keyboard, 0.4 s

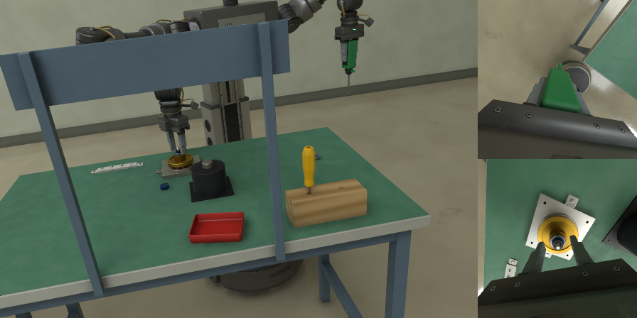R -260 500 1262, 0 100 0, 72 0 -70, 49. L 405 321 1611, 0 100 0, -87 0 -50, 42. Base. Camera 575, -4 41 91, 99 10 0

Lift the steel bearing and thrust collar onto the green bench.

R> d1 f4 L> x12
